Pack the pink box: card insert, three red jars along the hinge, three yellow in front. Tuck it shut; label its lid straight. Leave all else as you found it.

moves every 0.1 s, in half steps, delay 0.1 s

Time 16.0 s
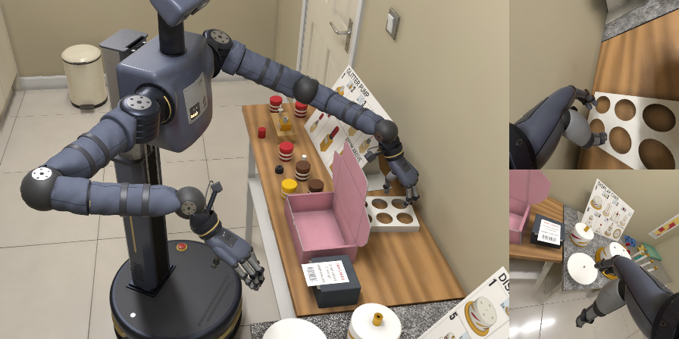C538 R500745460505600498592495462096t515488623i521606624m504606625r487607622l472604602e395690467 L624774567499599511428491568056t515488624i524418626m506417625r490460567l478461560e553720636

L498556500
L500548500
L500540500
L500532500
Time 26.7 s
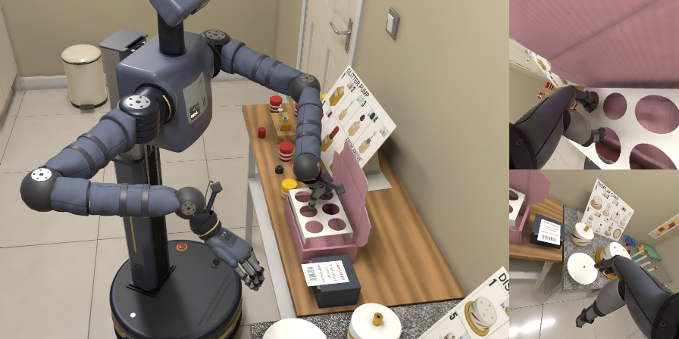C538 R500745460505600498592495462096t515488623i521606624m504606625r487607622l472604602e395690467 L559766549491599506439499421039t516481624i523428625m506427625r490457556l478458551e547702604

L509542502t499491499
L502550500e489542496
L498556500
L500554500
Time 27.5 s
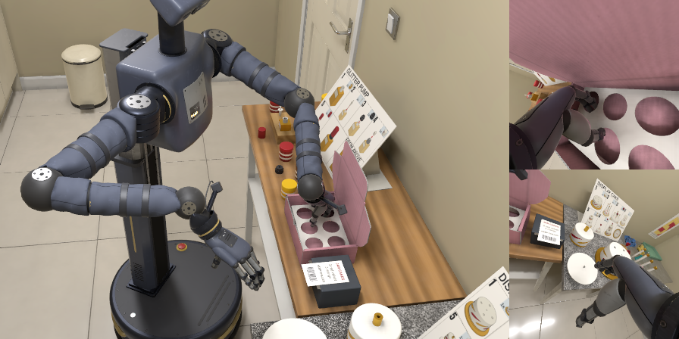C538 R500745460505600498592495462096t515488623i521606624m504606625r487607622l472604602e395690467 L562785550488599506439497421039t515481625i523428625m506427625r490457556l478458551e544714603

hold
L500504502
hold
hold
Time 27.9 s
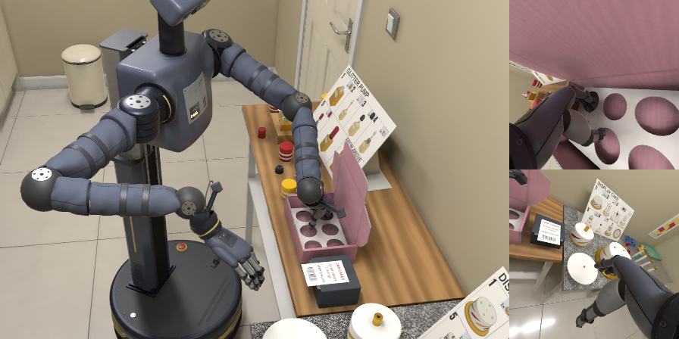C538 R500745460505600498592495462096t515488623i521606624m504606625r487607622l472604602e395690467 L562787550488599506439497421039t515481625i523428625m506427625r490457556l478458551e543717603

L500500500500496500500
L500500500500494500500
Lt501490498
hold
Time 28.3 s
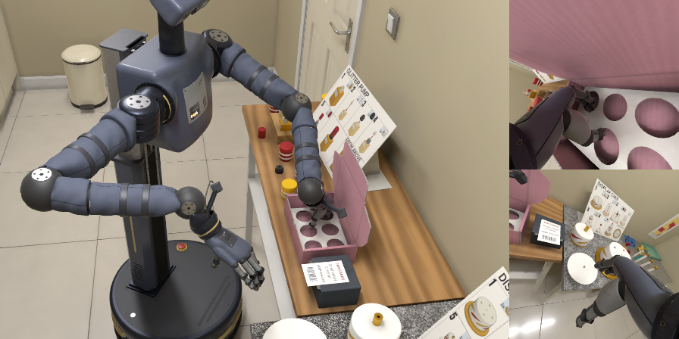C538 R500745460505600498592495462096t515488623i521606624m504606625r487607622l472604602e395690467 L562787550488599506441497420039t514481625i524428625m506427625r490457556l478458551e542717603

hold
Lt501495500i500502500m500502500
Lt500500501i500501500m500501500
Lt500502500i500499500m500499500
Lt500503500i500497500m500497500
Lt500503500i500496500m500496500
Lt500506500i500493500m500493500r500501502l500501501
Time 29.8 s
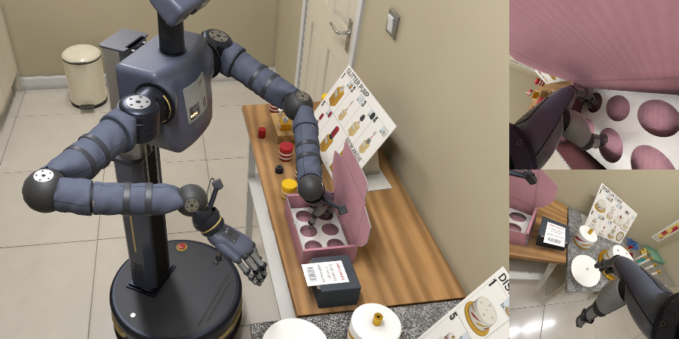C538 R503745468505600499595495469096t515488623i521606624m504606625r487607622l472604602e398690466 L561781550488599506438497421066t515493624i524413625m506413625r490460564l479461559e545715605

R541508601500470502500 L486454522497534497500e536454541
R540508604500478502500 L487460523498536498500r500500502e532454540
R535506593500488502500 L488466521498536498500e527460537
R527504574500496500500 L488466519498536498500e523466538
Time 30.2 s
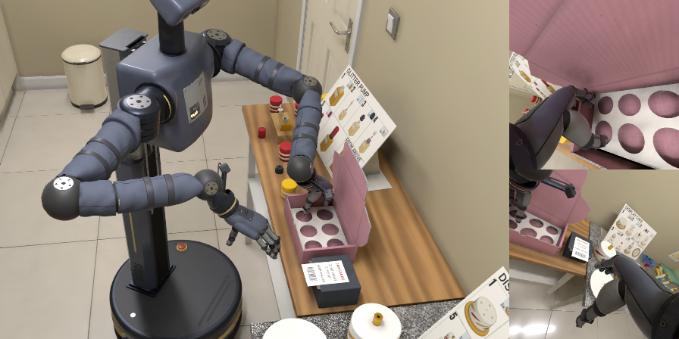C538 R510747487503600499599496484096t515488623i521606624m504606625r487607622l472604602e408691462 L559773554491599506422497437066t515494625i524413625m506413625r490460566l479461560e550707612

R517502549 L488468519498538498500e521468540
R507500523 L489466517498538498500
R501500506 L489468517498536498500
L491466516497536497500
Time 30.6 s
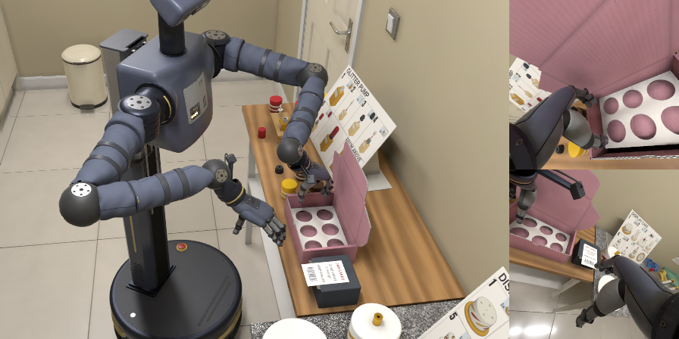C538 R514747495503600499599496485096t515488623i521606624m504606625r487607622l472604602e417693460 L556767558495600506408498461066t515494625i524413625m506413625r490460566l479461560e554700620

R500500500 L492466518497538497500
L494462520498538498500
L494460520498534498500
L494460520496530499500e509462547
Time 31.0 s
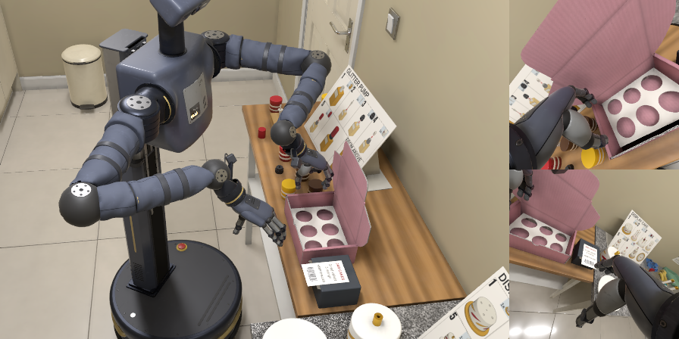C538 R514747495504600499599496485096t515488623i521606624m504606625r487607622l472604602e417693460 L555758562499600505400499490066t515494625i524413625m506413625r490460566l479461560e558692632

L495468515498524498500e507470539
Re500502500 L500484508e502486518
L500496502
hold
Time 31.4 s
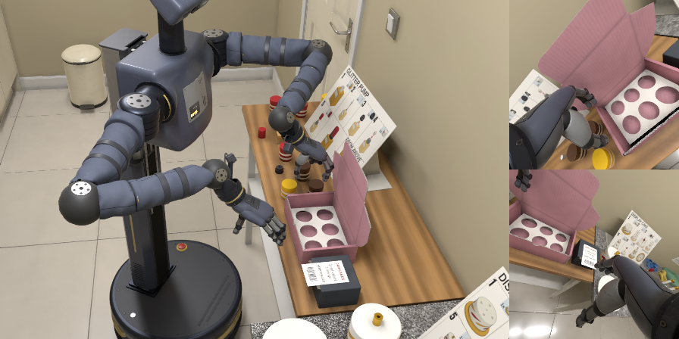C538 R513747496504600499599496485096t515488623i521606624m504606625r487607622l472604602e417693460 L554754565500600504400500501066t515494625i524413625m506413625r490460566l479461560e558688636

hold
hold
hold
hold
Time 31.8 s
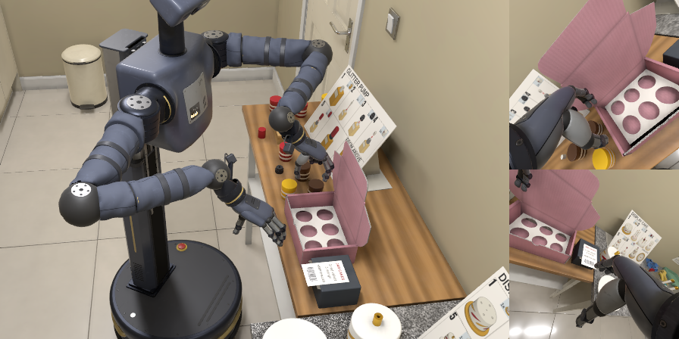C538 R514747495504600499599496485096t515488623i521606624m504606625r487607622l472604602e417693460 L554753564500600504400500501066t515494625i524413625m506413625r490460566l479461560e558688636

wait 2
L500500498
hold
L500500500
hold
B499500502
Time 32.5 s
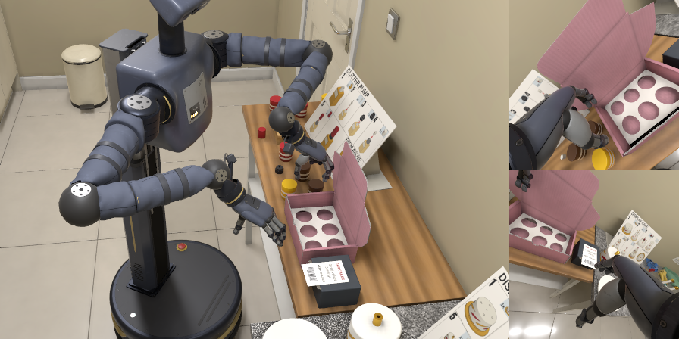C538 R514747495504600499599496485096t515488623i521606624m504606625r487607622l472604602e417693460 L554753564500600504400500501066t515494625i524413625m506413625r490460566l479461560e558688636

B495500512
B488500529
R499498504 L499500504 B481499544
R499496506 L497498507 B478499550
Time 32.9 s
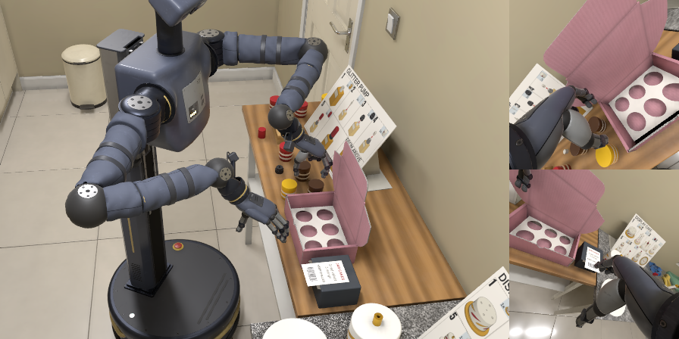C538 R516748500503600500599497490096t515488623i521606624m504606625r487607622l472604602e420693460 L553754571500600504400500495066t515494625i524413625m506413625r490460566l479461560e555688641

B481499543
B488500525
hold
R502504491 L504502491
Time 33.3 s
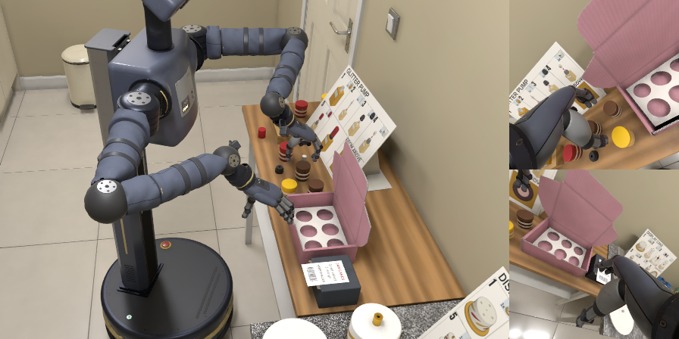C538 R519747513504600499600496501096t515488623i521606624m504606625r487607622l472604602e431693461 L548753587500600503401500485066t515494625i524413625m506413625r490460566l479461560e541688658

hold
hold
hold
hold
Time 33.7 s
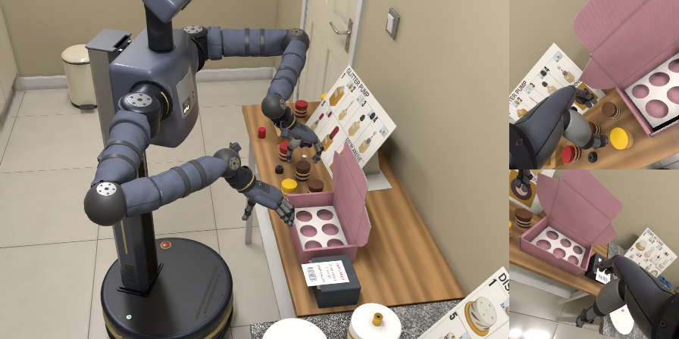C538 R519747511504600500600496500096t515488623i521606624m504606625r487607622l472604602e430693461 L549753586500600504401500485066t515494625i524413625m506413625r490460566l479461560e542688657

hold
hold
Rm500499500
Ri498500500m500485500r500492501l500499501
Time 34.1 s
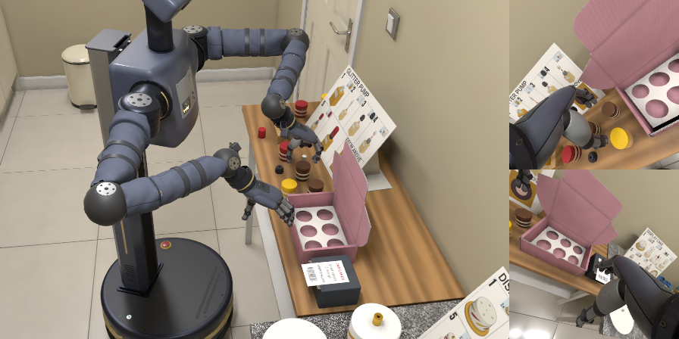C538 R519747511504600500600496500096t515488623i521606624m504606625r487607622l472604602e430693461 L549754585500600504401500485066t515494625i524413625m506413625r490460566l479461560e542688657

Ri496500500m500453485r500462496l502480507
Ri495500500m501446465r502438471l505448498
Rm502460454r502448450l507438471
Ri498500500m502484466r503476452l505461452
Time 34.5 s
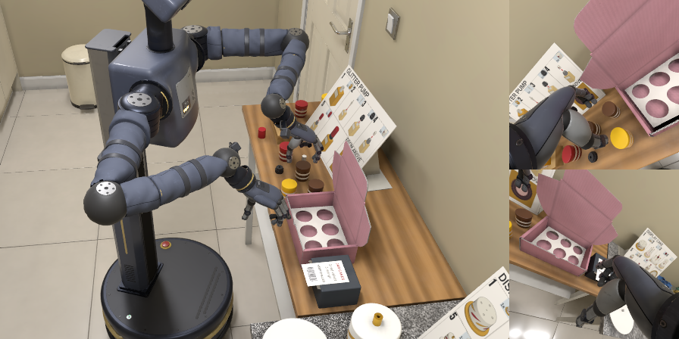C538 R519747511504600500600496500076t515488623i517605624m505553600r488552604l475563606e430693461 L549753586500600504401500485066t515494625i524413625m506413625r490460566l479461560e542688657

Rl502488463
Rm501499495l500501484
Rr500500498l501500497
R505502513500498500500t500508501i500492501l500501498 L501486504
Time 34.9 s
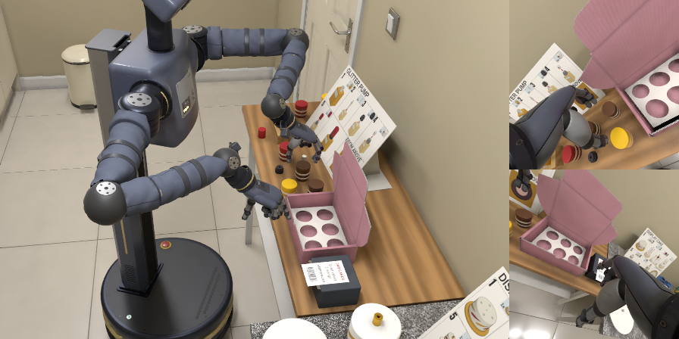C538 R519747511504600500600496500072t515488623i515605624m506544575r490540567l479539561e430693461 L549753586500600504401500485066t515494625i524413625m506413625r490460566l479461560e542688657

R515508538500496500500t500512501i500489501 L503464512
R525514564502492502500t500513501i500488501 L509444531
R532518587502488502500t500504501i500497501 L516430554
R535520603502484502500t500513501i500485501m500500498r500500498l501500498 L520428571e484456582
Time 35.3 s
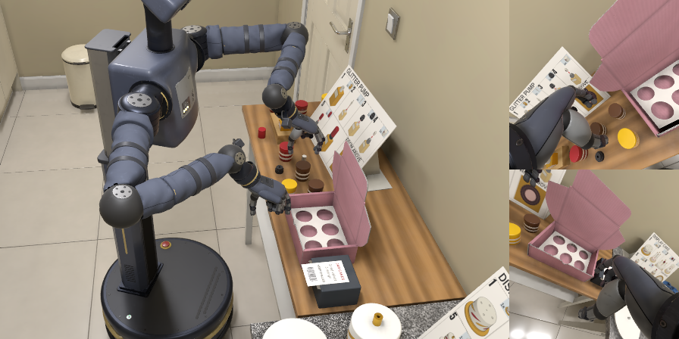C538 R523749521503600501600497505053t515501624i515593625m507544575r490540566l478539560e438695461 L550745590500600504401500485066t515494625i524413625m506413625r490460566l479461560e541685661

R534520607502482502500t500503500i500496500m500500499r500500499l501500500 L520434581e476460592
R530520606503480503500e607520531 L520440588502502500500e469470597
R528518606505480503500t500499499i500503499r500500501e603520538 L520448590504506499500e462478603
R526518607504478501500t500513499i500485499m500500499r500500499l500500499e596522546 L519456594506510501500
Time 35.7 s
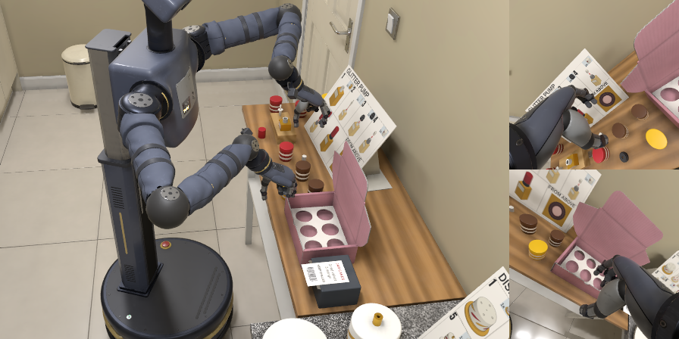C538 R530754544501600503598499518047t515505625i515588626m507544574r490540566l479539560e461700466 L554731608500600504401501486066t515494625i524413625m506413625r490460566l479461560e536677680

R524520607504478501500t500501500i500499500m500500501r500500501l500499500e592524553 L520462598506514501500
R524518607504478501500t500498500e587522558 L519468600508516498500
R523516610505478503500r500500501e582520562 L517476603508518498500
R520516608505478503500e575522567 L517484603510520498500
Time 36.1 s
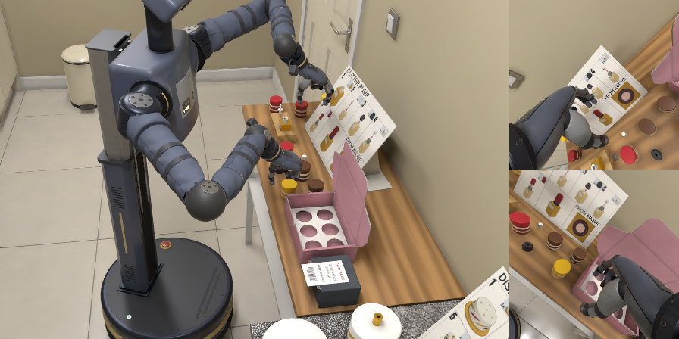C538 R535758567498600506594500534043t515508625i515586626m507544574r490540566l479539560e481704478 L558723629501600509400502497066t515494625i524413625m506413625r490460566l479461560e524676702

R518518609504478501500l500501500e569520570 L515490603510520498500
R516518609504478501500e564518576 L513500604510522498500
R516516609504478501500e559516579 L514506606510522498500
R514514610504480501500e551520581 L512514606512522497500
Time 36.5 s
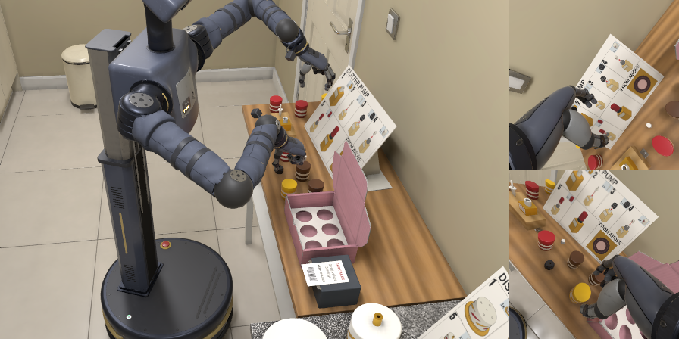C538 R538762590495600508587501549044t515506624i515587626m507544575r490540566l479539560e497708494 L561722651505599515401503513066t515494625i524413625m506413625r490460566l479461560e506681720

R513514610504482501500e546518586 L509524603512522497500
R513514610504484501500e540516587 L506532599512522497500
R510516608504486501500e535514593 L504538598510522498500
R508516609504488501500e530514596 L501546596510522498500
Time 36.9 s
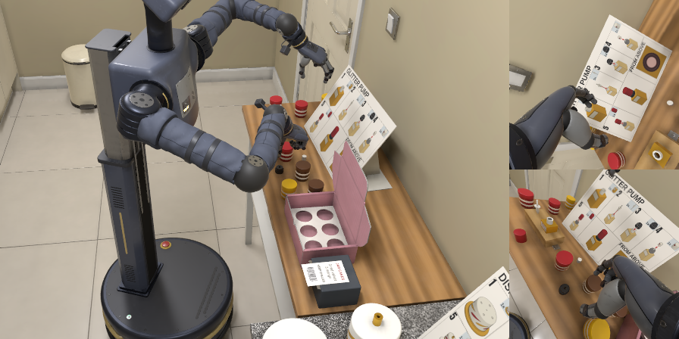C538 R541765614492599510580500560044t515506624i515587626m507544575r490540566l479539560e507712513 L563727673509597522404502529066t515494625i524413625m506413625r490460566l479461560e486689731

R506514609e522516599 L500554592510520498500
R504512598e509534592 L499560588510518498500
R503508575e499536576 L496566583508518498500
R500506547 L493572577508516498500
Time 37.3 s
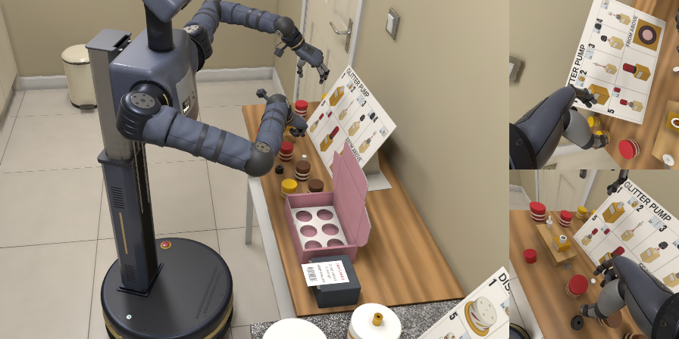C538 R541768636491599511577500564044t515506624i515587626m507544575r490540566l479539560e511716534 L563740693514595527410501543066t515494625i524413625m506413625r490460566l479461560e470695735

R501502520 L492576572508514498500
R501502504 L492582565506510499500
L491584559
R500500500 L491578549e488502501
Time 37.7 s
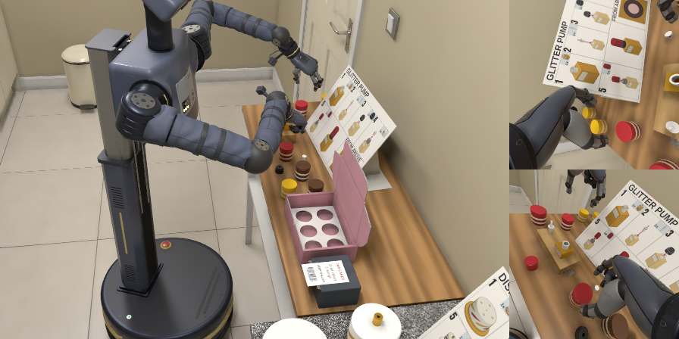C538 R542769641491599511577500563044t515506624i515587626m507544575r490540566l479539560e511719540 L561756708517594530414499551066t515494625i524413625m506413625r490460566l479461560e461695736

L491564533e496508499
L494542518e500504500
L497518507
hold
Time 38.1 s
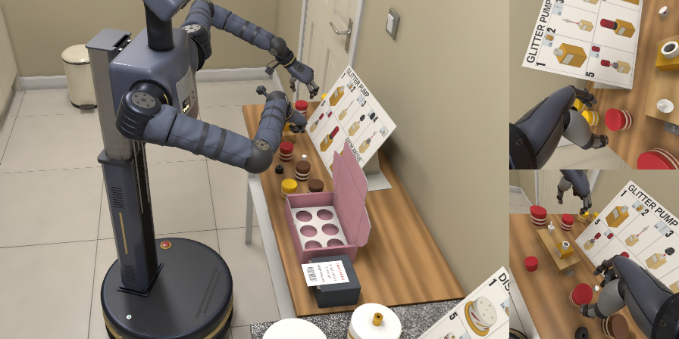C538 R542769641491599511577500563044t515506624i515587626m507544575r490540566l479539560e511719540 L560769715517594530414500551066t515494625i524413625m506413625r490460566l479461560e460696736

hold
hold
L500500500
hold
R500512500
